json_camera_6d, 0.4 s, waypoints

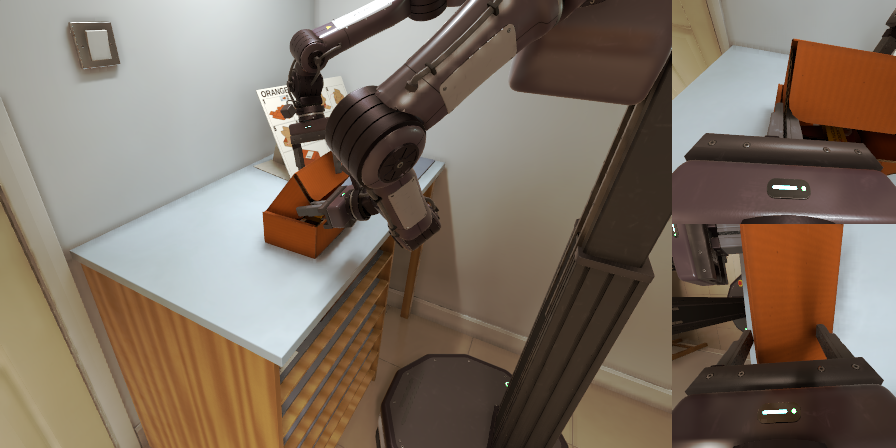R -40 -132 932, 15 97 20, -88 4 46, 92. L -71 -31 834, -86 7 50, 41 -49 77, 2. Base. Camera 513, 4 -86 -51
{"right": {"position": [-0.040, -0.132, 0.932], "rotation": [-0.441, 0.248, -0.863, -0.885, 0.041, 0.464], "gripper": 0.092}, "left": {"position": [-0.071, -0.031, 0.834], "rotation": [-0.295, -0.871, -0.392, 0.409, -0.486, 0.772], "gripper": 0.002}, "base": [0.000, 0.000, 0.000]}

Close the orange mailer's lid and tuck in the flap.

{"right": {"position": [-0.044, -0.131, 0.936], "rotation": [-0.429, 0.250, -0.868, -0.889, 0.054, 0.455], "gripper": 0.084}, "left": {"position": [-0.064, -0.031, 0.830], "rotation": [-0.301, -0.867, -0.398, 0.410, -0.494, 0.766], "gripper": 0.020}, "base": [0.000, 0.000, 0.000]}
